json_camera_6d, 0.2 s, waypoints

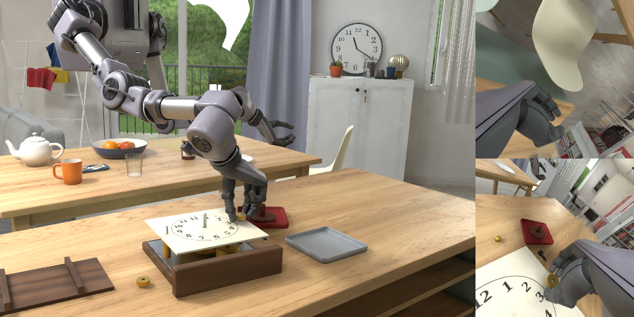R 6 119 1038, -2 97 24, 70 -16 70, 28, tips 15 25 125, 22 68 125, 5 68 125, -11 40 66, -27 38 59. L 190 -97 1728, 96 -8 25, -1 -97 -24, 17, tips 15 -31 124, 22 -62 125, 5 -63 125, -12 -63 121, -32 -64 109. Base. Camera 1301, 2 -97 -23
{"right": {"position": [0.006, 0.119, 1.038], "rotation": [-0.713, -0.180, 0.678, 0.701, -0.155, 0.696], "gripper": 0.028, "thumb": [0.015, 0.025, 0.125], "index": [0.022, 0.068, 0.125], "middle": [0.005, 0.068, 0.125], "ring": [-0.011, 0.040, 0.066], "little": [-0.027, 0.038, 0.059]}, "left": {"position": [0.190, -0.097, 1.728], "rotation": [-0.265, -0.228, 0.937, -0.013, -0.971, -0.240], "gripper": 0.017, "thumb": [0.015, -0.031, 0.124], "index": [0.022, -0.062, 0.125], "middle": [0.005, -0.063, 0.125], "ring": [-0.012, -0.063, 0.121], "little": [-0.032, -0.064, 0.109]}, "base": [0.000, 0.000, 0.000]}

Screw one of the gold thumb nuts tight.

{"right": {"position": [0.006, 0.119, 1.038], "rotation": [-0.706, -0.182, 0.685, 0.708, -0.153, 0.689], "gripper": 0.019, "thumb": [0.015, 0.031, 0.125], "index": [0.022, 0.064, 0.125], "middle": [0.005, 0.063, 0.125], "ring": [-0.011, 0.040, 0.066], "little": [-0.027, 0.038, 0.060]}, "left": {"position": [0.190, -0.097, 1.728], "rotation": [-0.265, -0.229, 0.937, -0.013, -0.971, -0.241], "gripper": 0.016, "thumb": [0.015, -0.031, 0.124], "index": [0.021, -0.062, 0.125], "middle": [0.005, -0.064, 0.125], "ring": [-0.012, -0.063, 0.121], "little": [-0.032, -0.063, 0.109]}, "base": [0.000, 0.000, 0.000]}
